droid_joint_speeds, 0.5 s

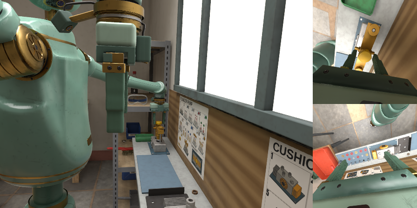R joints 17 137 -17 130 150 -76 39, 277 -401 414, 0 0 -100, 0 100 0, 110. L joints 59 67 -67 71 108 -93 -52, 454 534 163, 1 1 -100, 99 13 1, 47. Torso joints 435. Base. Camera 299 -715 480, 11 98 -16, 99 -10 3

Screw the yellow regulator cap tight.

[0.00, 0.00, 0.00, 0.00, 0.00, 0.00, 0.00, 0.00, 0.13, 0.01, -0.20, -0.02, 0.05, 0.06, 1.99, 0.57, 0.000, 0.000, 0.000, 0.000]
